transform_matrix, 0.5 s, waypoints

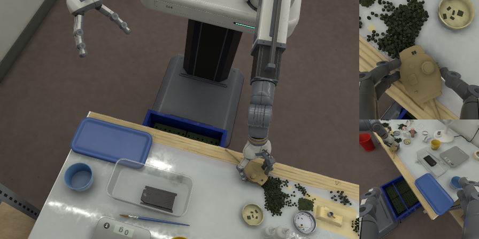R 490 -258 357, 44 60 -67, 84 -53 8, 126, tips 0 -75 146, 12 74 147, -12 74 147. L 614 282 26, 35 25 -90, 59 -81 0, 64, tips 0 44 146, 12 -38 146, -12 -38 147. Camera 1039 67 1039, -47 -7 -88, -27 96 6
right matrix: 0.308 0.841 0.445 0.490 0.598 -0.535 0.597 -0.258 0.740 0.082 -0.667 0.357; gripper: 0.126; thumb: 0.000 -0.075 0.146; index: 0.012 0.074 0.147; middle: -0.012 0.074 0.147
left matrix: 0.727 0.592 0.348 0.614 0.535 -0.806 0.251 0.282 0.429 0.003 -0.903 0.026; gripper: 0.064; thumb: 0.000 0.044 0.146; index: 0.012 -0.038 0.146; middle: -0.012 -0.038 0.147

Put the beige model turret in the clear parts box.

right matrix: 0.307 0.841 0.445 0.491 0.598 -0.534 0.597 -0.258 0.740 0.083 -0.667 0.357
left gripper: 0.045; thumb: 0.000 0.033 0.145; index: 0.012 -0.030 0.146; middle: -0.012 -0.030 0.146
